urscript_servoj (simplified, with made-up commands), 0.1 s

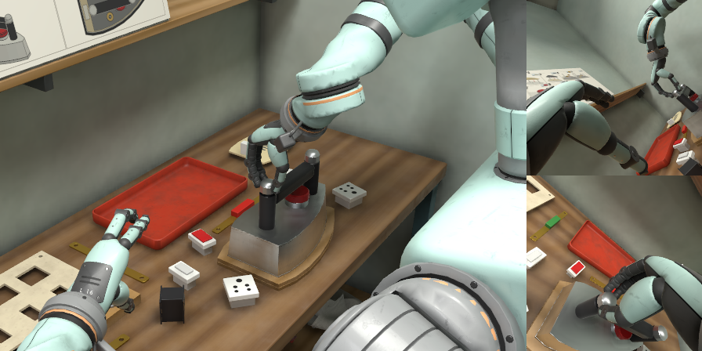R joints 132 63 -113 135 -138 84 -88, 457 -142 141, 0 -1 -100, 97 -22 0, 16, tips 11 25 104, 20 53 105, 4 54 105. L joints 29 79 -32 126 11 23 49, 447 138 165, 34 -78 -53, -22 48 -85, 81, tips 13 10 103, 18 -89 104, 3 -90 105. Torso joints 173. Base. Camera -43 596 650, 49 -72 -49, -82 -58 3
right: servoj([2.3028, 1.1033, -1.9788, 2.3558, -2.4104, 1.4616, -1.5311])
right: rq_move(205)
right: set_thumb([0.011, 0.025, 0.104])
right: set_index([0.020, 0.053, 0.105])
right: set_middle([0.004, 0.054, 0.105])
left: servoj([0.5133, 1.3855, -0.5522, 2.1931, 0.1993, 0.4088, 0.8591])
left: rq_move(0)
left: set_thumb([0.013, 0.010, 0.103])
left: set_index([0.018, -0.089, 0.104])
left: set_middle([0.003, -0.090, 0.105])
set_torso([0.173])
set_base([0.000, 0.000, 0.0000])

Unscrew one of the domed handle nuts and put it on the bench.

right: servoj([2.2547, 1.2914, -1.9872, 2.3746, -2.3589, 1.0677, -1.9262])
right: rq_move(251)
right: set_thumb([0.011, 0.038, 0.100])
right: set_index([0.019, 0.047, 0.103])
right: set_middle([0.004, 0.046, 0.102])
set_base([0.000, 0.000, -0.0001])
